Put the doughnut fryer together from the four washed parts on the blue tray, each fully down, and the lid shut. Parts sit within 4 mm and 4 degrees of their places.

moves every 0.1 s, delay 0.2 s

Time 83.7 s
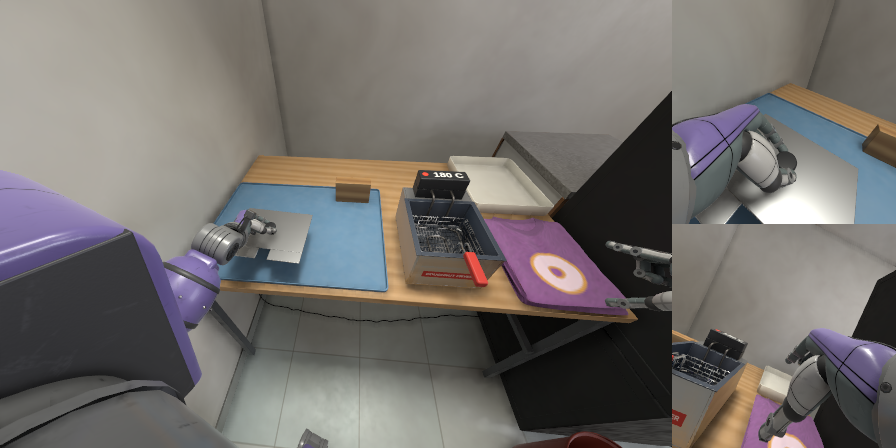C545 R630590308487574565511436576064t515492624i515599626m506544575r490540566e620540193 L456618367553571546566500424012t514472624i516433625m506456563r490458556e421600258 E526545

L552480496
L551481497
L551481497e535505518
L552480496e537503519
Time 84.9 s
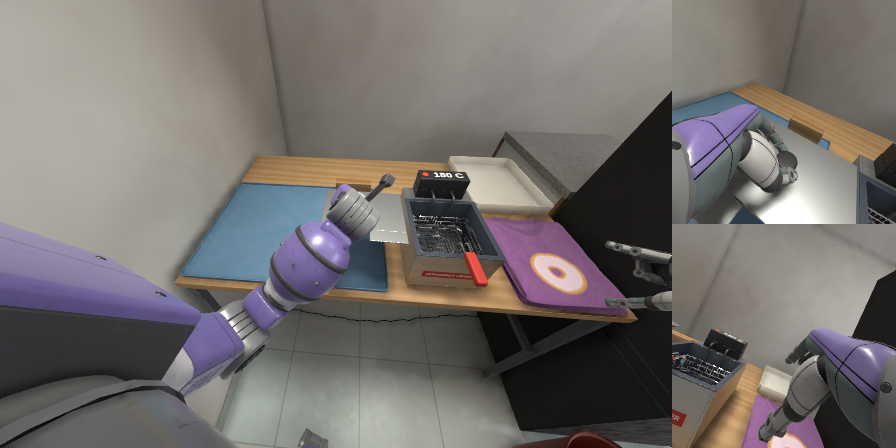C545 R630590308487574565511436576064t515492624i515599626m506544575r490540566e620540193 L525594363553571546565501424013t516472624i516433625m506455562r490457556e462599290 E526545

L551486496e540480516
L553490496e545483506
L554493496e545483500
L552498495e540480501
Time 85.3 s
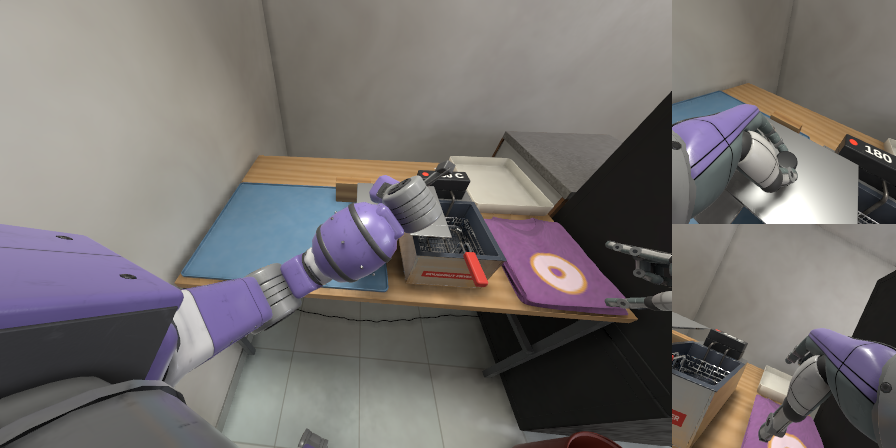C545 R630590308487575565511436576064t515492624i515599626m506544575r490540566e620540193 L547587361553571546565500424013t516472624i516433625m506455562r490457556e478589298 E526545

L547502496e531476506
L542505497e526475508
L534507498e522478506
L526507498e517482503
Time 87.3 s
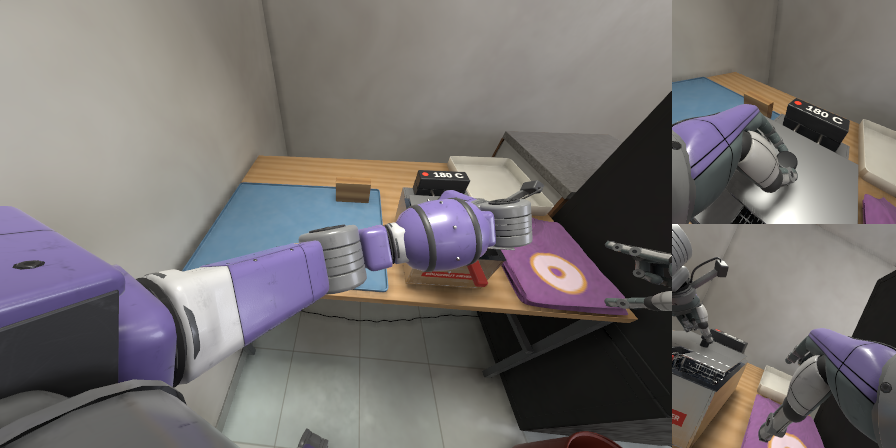C545 R630590308487574565511436576064t515492624i515599626m506544575r490540566e620540194 L581600359553572545565500424013t516472624i516433625m506455562r490457556e499570303 E526545

L500507500e500497502
L499507499e500498502
L499505500e500497502
L500503500e501497502
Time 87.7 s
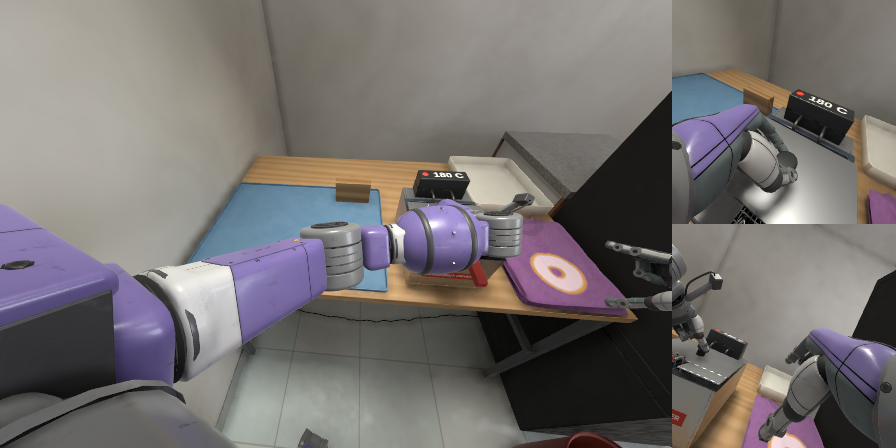C545 R630590308487574565511435576064t515492624i515599626m506544575r490540566e620540194 L581605359553572545565500424013t516472624i516433625m506455562r490457556e499569304 E526545

L500501500e501497502
Le500498502
hold
hold
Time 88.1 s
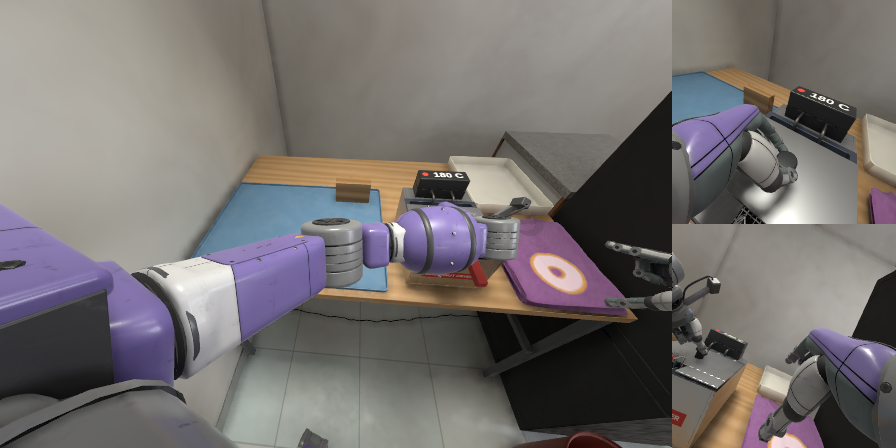C545 R630590308486574565511436576064t515492624i515599626m506544575r490540566e620540194 L581607360553572545565500424013t516472624i516433625m506455562r490457556e499568305 E526545

L500500499t504469488i505532487
L500501499t501489497i501511497
Lt500501500i500499500e501497502
L500501500i501499500
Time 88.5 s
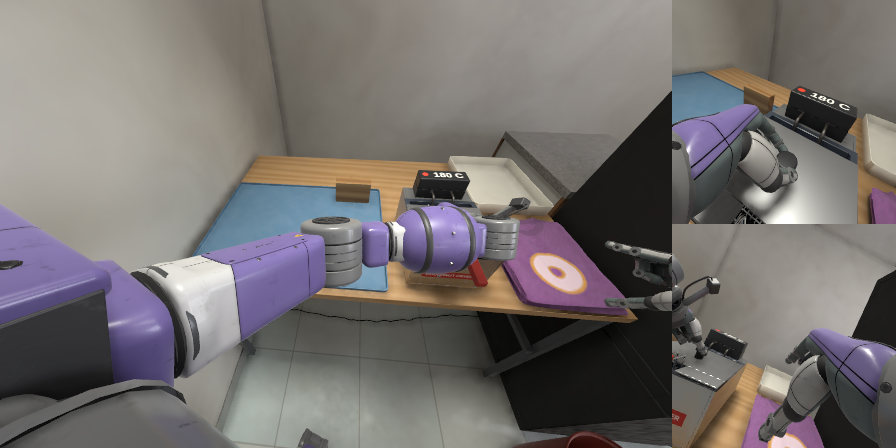C545 R630590308486574565511436576064t515492624i515599626m506544575r490540566e620540194 L581607359553572545565500424013t515472624i515433625m506455562r490457556e499568305 E526545

L500500500t501501500i501499500
L499498499t501501500i501498500
L497492498t500506500i500495500m500501502r500501501
L494486497t500512500i500489500m500501506r500501505
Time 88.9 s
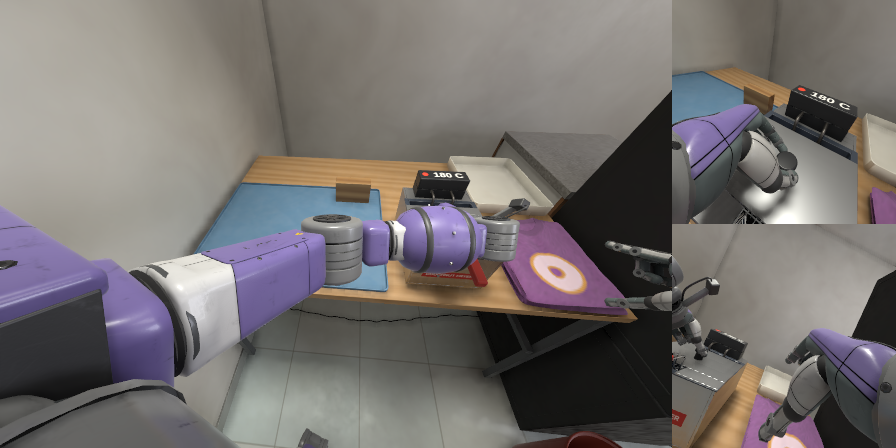C545 R630590308486574565511436576064t515492624i515599626m506544575r490540566e620540194 L581607359553572545565500424017t516475624i516430626m506455562r490457556e499568305 E526545

L487482495t499514500i499487500m500500507r500503507
L479479494t499510500i499492500m500499507r500502507
L470480493m500500506r500501505
L461481493t500501500m500501505r500500503e463502518
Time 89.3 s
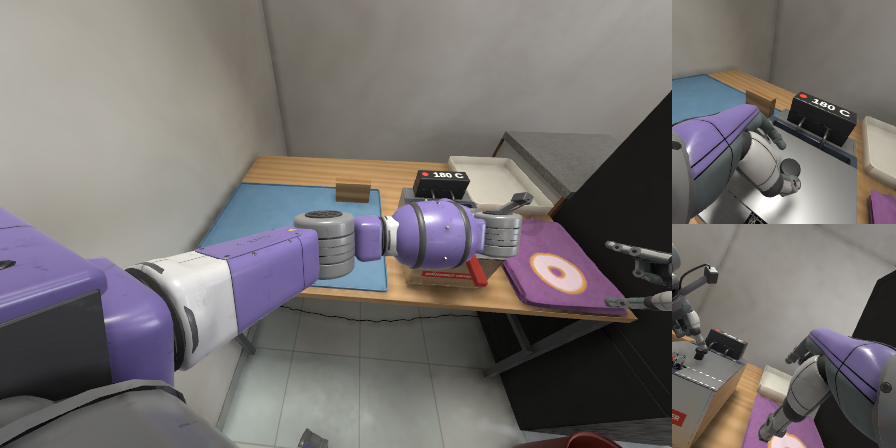C545 R630590308486574565511436576064t515492624i515599626m506544575r490540566e620540194 L577601357553572545565500424034t515486624i515419626m506456568r490459562e492568309 E526545

L453484493e456502518
L449486493e453502515
L447487493e452502511
L448487493e453500507
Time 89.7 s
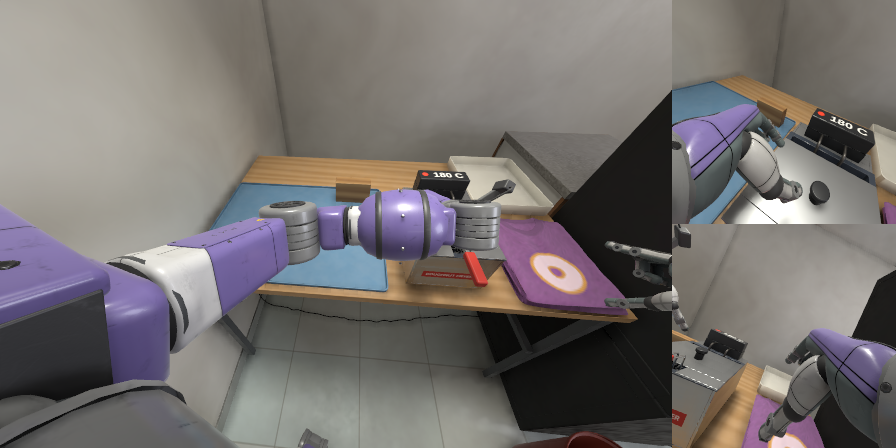C545 R630590308486574565511436576064t515492624i515599626m506544575r490540566e620540194 L559592354553572545565500424037t515489624i515417626m506457574r490459565e474569316 E526545

L454489494e459498504
L460490495e464497503
L471493496e474498501
L482496498e484498500
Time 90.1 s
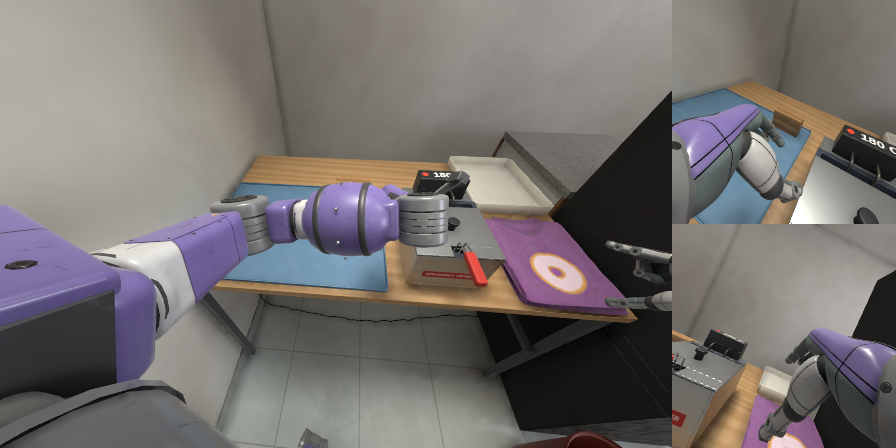C545 R631590308486574565511435576064t515492624i515599626m506544575r490540566e620540194 L538587351553572545565500424037t515489624i515417626m506457574r490459565e455568319 E526545

L492498499500499500500
hold
R500500500 L500500500
hold
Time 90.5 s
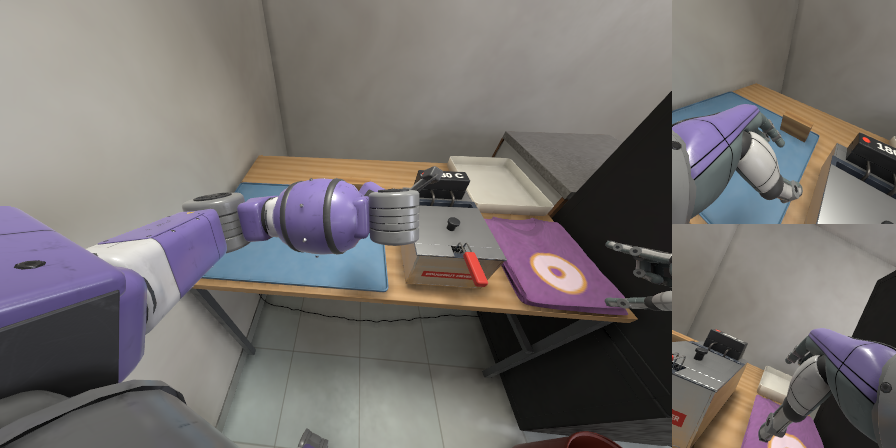C545 R630590308486574565511436576064t515492624i515599626m506544575r490540566e620540194 L531585350553572545566499425037t515489624i515417626m506457574r490459565e451568319 E526545

hold
hold
hold
hold
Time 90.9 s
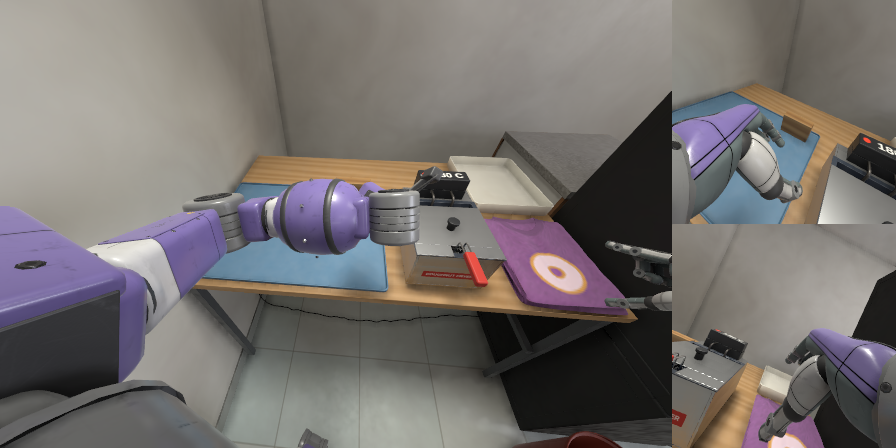C545 R630590308486574565511436576064t515492624i515599626m506544575r490540566e620540194 L531585350553572545566499425037t515489624i515417626m506457574r490459565e451568319 E526545

hold
hold
hold
hold
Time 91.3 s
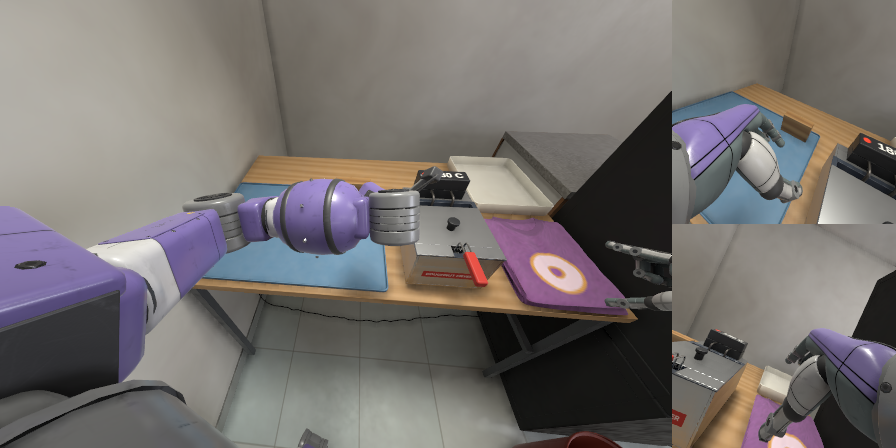C545 R630590308486574565511436576064t515492624i515599626m506544575r490540566e620540194 L531585350553572545566500425037t515489624i515417626m506457574r490459565e451568319 E526545

done
